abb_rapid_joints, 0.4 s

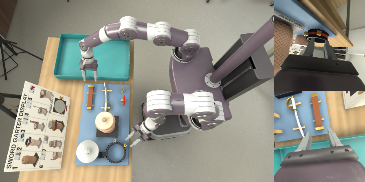R joints 11 73 -4 63 -141 -56 -116, 611 -177 889, 10 52 -85, 98 -18 0, 56. L joints -9 36 35 124 31 -61 11, 421 234 887, 65 36 -67, -49 87 -1, 34. Torso joints 738. Base. Camera 464 315 1942, -11 -33 -94, -99 16 6
T_ROB_R: MoveAbsJ [11.0,72.8,-4.3,63.2,-140.5,-55.8,-115.8], vmax, fine, tool0;
T_ROB_R: g_MoveTo 56.0;
T_ROB_L: MoveAbsJ [-9.0,36.2,35.0,124.2,31.4,-60.8,11.3], vmax, fine, tool0;
T_ROB_L: g_MoveTo 33.7;
Set_torso [738.2];
Set_base [0.0,0.0,0.0];

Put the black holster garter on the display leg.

T_ROB_R: MoveAbsJ [11.0,72.8,-4.3,63.2,-140.5,-55.7,-115.9], vmax, fine, tool0;
T_ROB_L: MoveAbsJ [-6.8,42.9,35.6,117.1,29.2,-61.3,10.6], vmax, fine, tool0;
Set_base [0.1,-0.1,0.0];
